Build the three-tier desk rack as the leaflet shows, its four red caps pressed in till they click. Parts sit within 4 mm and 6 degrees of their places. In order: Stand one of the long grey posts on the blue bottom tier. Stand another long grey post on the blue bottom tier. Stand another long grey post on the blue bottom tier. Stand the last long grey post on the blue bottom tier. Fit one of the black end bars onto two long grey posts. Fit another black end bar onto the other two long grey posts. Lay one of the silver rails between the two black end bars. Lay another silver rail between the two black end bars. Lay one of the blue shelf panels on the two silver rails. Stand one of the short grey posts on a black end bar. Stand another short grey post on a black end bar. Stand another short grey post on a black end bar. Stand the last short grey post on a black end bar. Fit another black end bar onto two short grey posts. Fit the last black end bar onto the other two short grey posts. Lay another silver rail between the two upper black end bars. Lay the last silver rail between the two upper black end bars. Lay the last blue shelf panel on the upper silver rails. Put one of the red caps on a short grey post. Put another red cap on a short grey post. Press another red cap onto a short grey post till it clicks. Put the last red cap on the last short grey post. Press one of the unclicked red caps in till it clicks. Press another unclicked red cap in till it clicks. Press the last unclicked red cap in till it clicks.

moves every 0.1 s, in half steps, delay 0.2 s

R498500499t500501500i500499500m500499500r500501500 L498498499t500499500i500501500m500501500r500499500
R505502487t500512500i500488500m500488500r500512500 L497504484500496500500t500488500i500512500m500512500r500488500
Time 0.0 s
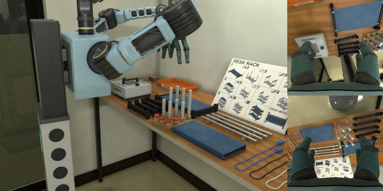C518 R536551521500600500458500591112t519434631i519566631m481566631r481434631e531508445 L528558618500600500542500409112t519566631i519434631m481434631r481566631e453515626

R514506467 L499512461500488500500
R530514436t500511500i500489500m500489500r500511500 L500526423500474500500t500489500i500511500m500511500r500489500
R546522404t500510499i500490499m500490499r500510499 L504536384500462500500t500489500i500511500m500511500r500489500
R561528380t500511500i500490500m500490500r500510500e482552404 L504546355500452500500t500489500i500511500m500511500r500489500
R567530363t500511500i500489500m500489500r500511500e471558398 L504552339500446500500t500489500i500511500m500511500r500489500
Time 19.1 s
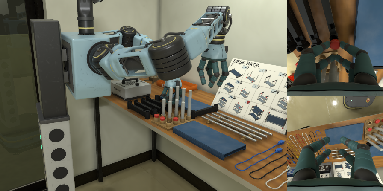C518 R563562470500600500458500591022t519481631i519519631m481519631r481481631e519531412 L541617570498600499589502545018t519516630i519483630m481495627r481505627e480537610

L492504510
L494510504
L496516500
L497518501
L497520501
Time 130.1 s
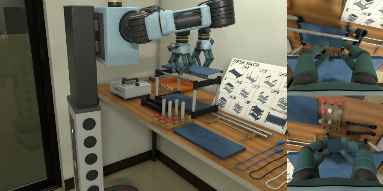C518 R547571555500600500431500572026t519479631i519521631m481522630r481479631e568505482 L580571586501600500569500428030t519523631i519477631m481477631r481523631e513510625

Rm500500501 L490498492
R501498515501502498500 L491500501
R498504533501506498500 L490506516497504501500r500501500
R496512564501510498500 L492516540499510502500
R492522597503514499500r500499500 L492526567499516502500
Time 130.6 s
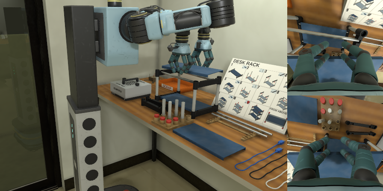C518 R547572555500600499431500572026t519479631i519521631m481522631r481479631e568505483 L580571587501600500569500428030t519523631i519477631m481477631r481523631e513510625

R488528619503518499500 L492532585499520502500
R488530626503520499500e488514619 L492534591497520501500
R488526613503518499500e483518611 L492530580497518501500
R492520591503516499500e482512585 L492524561499514502500
R496512563 L492514540500510500500
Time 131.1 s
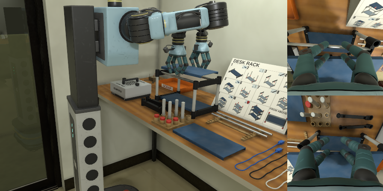C518 R544577573499600499438500579026t519479631i519521631m481521631r481478631e568508500 L580577601501600500562499421030t519523631i519477631m481477631r481523631e510513632

R502506535m500501500
R505500517 L490502503500504500500
Lr500502501
L492500493
hold
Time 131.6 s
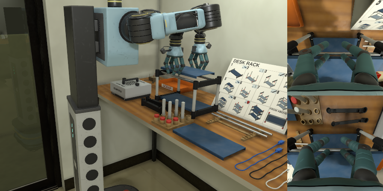C518 R543579583499600499443500582026t519479631i519521631m481521631r481478631e565509511 L580579609501600500557499418030t519523631i519477631m481477631r481523631e508515635

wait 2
R508498503 L493502491r500501500
R508502501 L493506491499500502500
R511506500 L495510490499500504500
R511508500 L495512490
R511510498 L496514488
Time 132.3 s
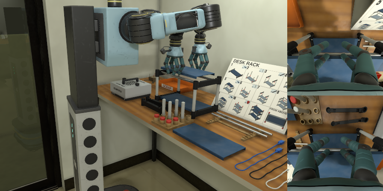C518 R543580583499600500443500582026t519479631i519521631m481521631r481478631e565509511 L580580609501600500557499418030t519523631i519477631m481477631r481523631e508515635

R511510500 L495514490
R508512501m500502500 L493516489
R508512503 L493514491
R508512503 L490514492r500501499
R508512503 L492514493
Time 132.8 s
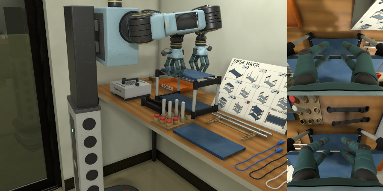C518 R544582582499600500443500582026t519479631i519521631m481521631r481478631e565511511 L581583608500600500557500418030t519523631i519477631m481477631r481523631e509517634

R506512502r500500499 L490516492
R506512502 L490516492r500502500
R505510504 L490512492
Rm500501500r500499500
Rr500499501
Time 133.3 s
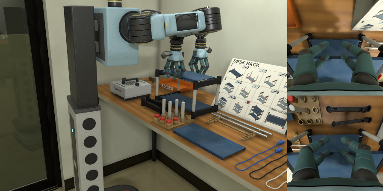C518 R544585582499600499443500582026t519479631i519521631m481522631r481479630e565512511 L581586608500600500557500418030t519523631i519477631m481477631r481523630e509518634

hold
R508496503 Lr500501501
hold
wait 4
R497496497t500497500i500502500m500504500r500497500 L503500499t500502500i500498500m500497501r500504501
R489494490500500500500 L511496504
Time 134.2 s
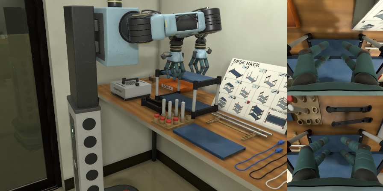C518 R543586582499600500443500582026t519479631i519521631m481522631r481478631e565513511 L581586608500600500557500418030t519523631i519477631m481477631r481523631e509518634

R488476487500498500500t500498500m500504500r500496500 L510476508
R490462479500494500500m500504500 L499454515m500497500r500504500
R498472448500474500500i500501500m500500501r500499500 L466440541m500500499r500500499
R501498411500454500500m500499500r500501500e518488417 L430442570r500499499
R504528378500436500500m500498500 L400452598
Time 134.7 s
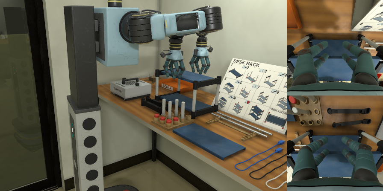C518 R542583580499600500441500581031t519476631i519523631m481526631r481475631e566512510 L582583610499600499557500418033t519525631i519475631m481474632r481527632e510518633

R507546364501428498500 L384466613r500499500e390472607
R506560368501428498500 L379476620r500499500e381482599
R504564380498436499500 L376488623e372488587
R501558404498448499500 L376506623
R500546430498462499500 L377524621
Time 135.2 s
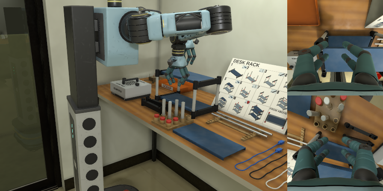C518 R544589558500600501413500550031t519476631i519524631m481524631r481476631e569511491 L563575629500600499557499418034t519525631i519475631m481475631r481525631e492512651

R499530457 L380548618502500501500
R499516478 L385568611
L394578604
L403578595
L421564575
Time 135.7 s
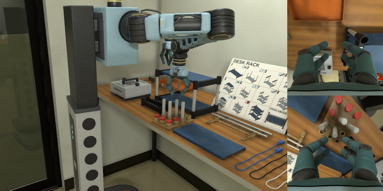C518 R545596547500600501405500531031t519476631i519524631m481524631r481476631e568515479 L540582652501600500557499418034t519525631i519475631m481475631r481525631e467514663

L441548555
L465528532
L482514515
L492504504500500500500
hold
